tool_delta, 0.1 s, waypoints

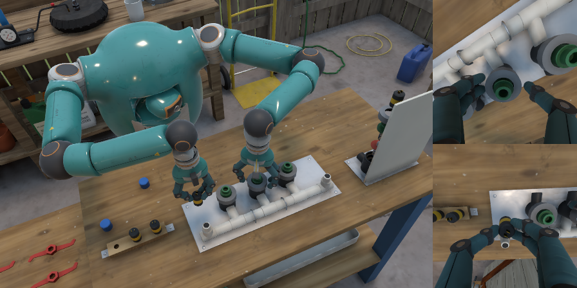R -122 757 512, 0 100 0, 92 0 39, 16, tips 0 -16 145, 12 17 146, -12 17 146. L 48 804 586, -2 100 0, -98 -2 18, 65, tips 0 41 145, 12 -41 147, -12 -41 147. Base. Camera 1725, -6 73 68, 100 9 0

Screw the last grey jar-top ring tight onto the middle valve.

R500500500500500500486t500529486i500473487m500476488 L501498500500500416501t500500500m500500500 B500500500
